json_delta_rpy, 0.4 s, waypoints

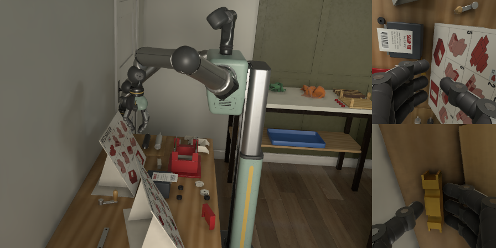R 630 -255 24, 23 -3 -97, -97 12 -23, 26, tips 0 -23 145, 23 21 147, 0 21 146, -23 21 147. L 436 301 307, 0 -1 -100, 100 0 0, 14, tips 0 17 145, 23 -15 146, 0 -15 146, -23 -15 146. Base. Camera 219 1829 909, 0 -94 -35, -100 -2 6

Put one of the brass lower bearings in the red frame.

{"right": {"rotation": {"roll": 0.1, "pitch": 0.4, "yaw": 0.3}, "grip": 0.02, "thumb": {"thumb_x": 0.0, "thumb_y": 6.7, "thumb_z": 0.0}, "index": {"index_x": 0.0, "index_y": -7.5, "index_z": 0.1}, "middle": {"middle_x": 0.0, "middle_y": -6.5, "middle_z": 0.0}, "ring": {"ring_x": 0.0, "ring_y": -7.4, "ring_z": 0.1}}, "left": {"position": {"x": -0.4, "y": -0.1, "z": 0.2}, "thumb": {"thumb_x": 0.0, "thumb_y": 0.6, "thumb_z": 0.0}, "index": {"index_x": 0.0, "index_y": -0.1, "index_z": 0.0}, "middle": {"middle_x": 0.0, "middle_y": -0.1, "middle_z": 0.0}, "ring": {"ring_x": 0.0, "ring_y": -0.7, "ring_z": 0.0}}}
